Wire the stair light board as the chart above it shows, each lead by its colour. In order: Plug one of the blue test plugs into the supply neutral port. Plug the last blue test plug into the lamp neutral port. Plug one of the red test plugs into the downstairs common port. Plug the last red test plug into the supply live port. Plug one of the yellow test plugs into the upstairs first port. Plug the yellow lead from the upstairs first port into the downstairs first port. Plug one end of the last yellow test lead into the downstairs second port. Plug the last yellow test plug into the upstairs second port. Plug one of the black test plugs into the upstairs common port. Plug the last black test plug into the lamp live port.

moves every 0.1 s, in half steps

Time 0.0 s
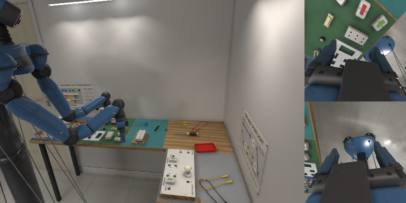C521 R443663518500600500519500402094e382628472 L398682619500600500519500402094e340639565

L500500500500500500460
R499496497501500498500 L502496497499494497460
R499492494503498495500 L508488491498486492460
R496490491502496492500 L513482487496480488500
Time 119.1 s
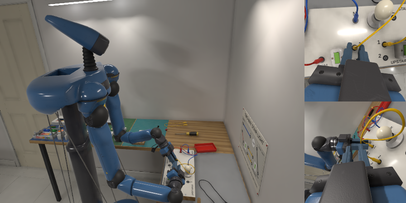C521 R525687477515503599563577488019e441680447 L526705504550584477456501410019e432681556

R501496507494498498500 L487430525493488501500
R503494514492500499500 L495438539487480501500
R505492519490500498500 L502458546483474504500
R508492523488500497500 L510474550481472505500
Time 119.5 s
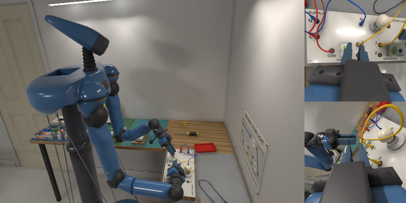C521 R526686480514508599564575484019e442680448 L525692512551583477469492405019e431681557

R508490523488500497500 L512482548479472504500
R508490523487500499500 L512488548479470504500
R509492521487500499500 L512490548479470504500
R506492522488500497500 L512490548480470502500
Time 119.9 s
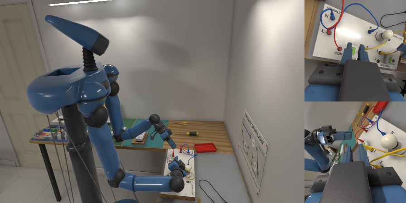C521 R528684485514518597565572477019e442680448 L528688523554580475492475403019e430681558

R506490522488502497500 L512492548480470502500
R508490523488502497500 L513494547479472504500
R508490523488502497500 L513496547480472502500
R508492523488500497500 L514496549480470502500
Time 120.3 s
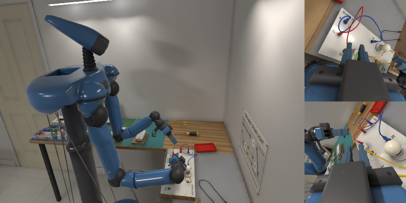C521 R529682490516526595567568470019e443680449 L531687534558577474514460409019e428681559

R508492523488500497500 L514496549478470502500
R508492523488502497500 L514496549478470502500
R507492525488502497500 L514498549480472502500
R509492525488502497500 L516498550480472502500
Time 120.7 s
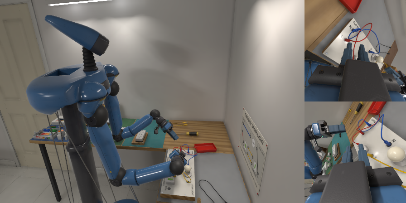C521 R531680496517535592568564463019e444680450 L534686545562574475534446423019e427681560

R511492526488502497500 L516498550478470502500
R511494526488502497500 L517500553478470502500
R509494525490502498500 L516502554477472503500
R509494525490502498500 L516500554478472502500
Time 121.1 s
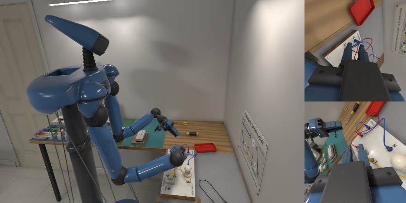C521 R533679502519543588568559457019e446679452 L538686556566571476550435443019e428681560

R510494528488502497500 L516502554480472502500
R510494528488502497500 L518502555480472502500
R510494528488504497500 L517502557478470502500
R510496528488504497500 L517504559478470502500
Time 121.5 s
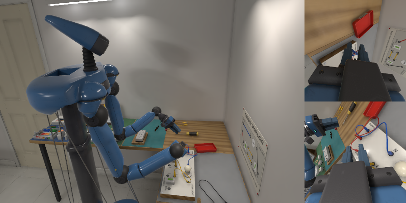C521 R536678508522550584568553450019e449679454 L541687569570568480561428468019e431681562

R507494529488502497500 L517506559478472502500
R507494529488502497500 L517504559478472502500
R510494528488502497500 L517504559478472502500
R510494528488502497500 L515506558478472502500
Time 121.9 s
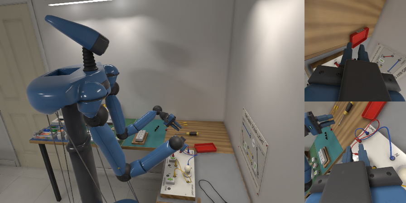C521 R538677514525557578568547444019e452678456 L545688582573566483566425495019e434681564

R507494529489502495500 L515506558480470502500
R507492529489502495500 L515506558480470502500
R507492529488502497500 L513508557478472502500
R507492529490504498500 L513506557478472502500
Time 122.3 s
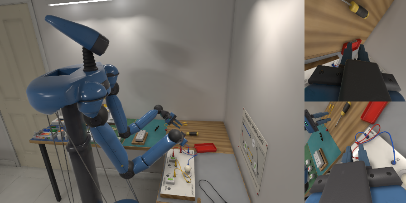C521 R540675521527563572569540439019e456677460 L548690595575565489565428522019e438680567

R508494527488504497500 L515506558478472502500
R508494527488502497500 L515508558478472502500
R508492527489502495500 L514508556478472502500
R506492526489504495500 L514506556478472502500
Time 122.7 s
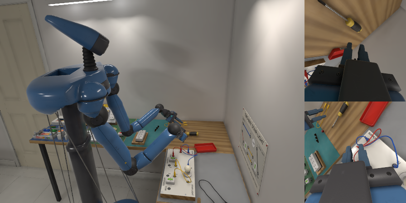C521 R542674527531569566568532434019e460675464 L552692608576564494559435548019e443679571

R506492526489504495500 L513508553476472501500
R506494526490502498500 L513506553476472501500
R509494525490502498500 L513506553476472501500
R510494524488504497500 L513508553476472501500
